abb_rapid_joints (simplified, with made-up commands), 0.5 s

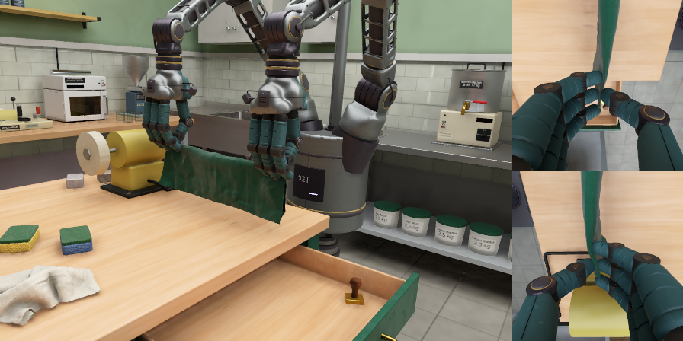R joints -11 34 -9 91 -18 59 13, 723 -202 1067, 0 0 -100, 100 0 0, 0, tips 0 -19 232, 37 2 233, 0 9 236, -37 6 233. L joints -6 34 -7 88 -19 60 10, 735 248 1061, -1 1 -100, -100 0 1, 0, tips 0 19 231, 37 -2 233, 0 -8 235, -37 -6 233. Torso joints 101. Camera 1577 843 1308, -76 -60 -24, -63 78 4
T_ROB_R: MoveAbsJ [-11.2,33.6,-9.4,90.5,-17.5,58.5,12.6], v10, fine, tool0;
T_ROB_R: g_MoveTo 0.0;
T_ROB_R: Set_thumb [0.0,-18.8,231.6];
T_ROB_R: Set_index [36.8,1.7,232.9];
T_ROB_R: Set_middle [0.0,9.0,235.6];
T_ROB_R: Set_ring [-36.8,6.1,233.0];
T_ROB_L: MoveAbsJ [-6.2,34.3,-7.4,87.8,-19.3,59.8,10.2], v10, fine, tool0;
T_ROB_L: g_MoveTo 0.0;
T_ROB_L: Set_thumb [0.0,19.2,231.3];
T_ROB_L: Set_index [36.8,-2.2,232.7];
T_ROB_L: Set_middle [0.0,-8.4,235.2];
T_ROB_L: Set_ring [-36.8,-5.8,233.1];
Set_torso [101.3];

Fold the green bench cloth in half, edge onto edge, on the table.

T_ROB_R: MoveAbsJ [-11.1,33.7,-9.4,90.5,-17.5,58.6,12.5], v10, fine, tool0;
T_ROB_R: g_MoveTo 0.4;
T_ROB_R: Set_thumb [0.0,-11.5,228.8];
T_ROB_R: Set_index [36.9,1.2,232.7];
T_ROB_R: Set_middle [0.0,2.3,233.1];
T_ROB_R: Set_ring [-36.9,6.0,233.5];
T_ROB_L: Set_thumb [0.0,12.6,228.7];
T_ROB_L: Set_index [36.9,-1.9,232.4];
T_ROB_L: Set_middle [0.0,-2.5,232.8];
T_ROB_L: Set_ring [-36.9,-5.7,233.1];
